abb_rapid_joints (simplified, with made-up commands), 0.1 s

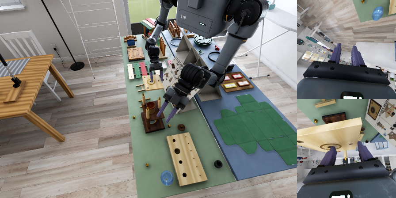R joints -27 31 -18 126 -38 -35 12, 286 -78 257, 38 60 -70, -88 46 -8, 67. L joints 9 0 5 122 -9 -86 29, 566 270 466, 71 3 -70, -31 91 -26, 34. Torso joints 787. Base. Camera 801 475 974, -38 -50 -78, -77 64 -3
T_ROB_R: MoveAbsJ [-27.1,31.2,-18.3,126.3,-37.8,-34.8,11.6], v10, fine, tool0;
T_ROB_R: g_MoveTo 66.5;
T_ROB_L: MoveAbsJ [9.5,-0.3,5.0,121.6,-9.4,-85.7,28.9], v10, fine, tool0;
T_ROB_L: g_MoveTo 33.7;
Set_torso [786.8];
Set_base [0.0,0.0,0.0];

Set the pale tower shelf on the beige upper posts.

T_ROB_R: MoveAbsJ [-16.2,29.9,-20.6,129.5,-49.9,-40.9,27.2], v500, fine, tool0;
T_ROB_R: g_MoveTo 56.8;
T_ROB_L: MoveAbsJ [9.6,-0.3,5.0,121.5,-9.4,-85.7,28.9], v10, fine, tool0;
Set_base [0.1,-0.1,0.0];
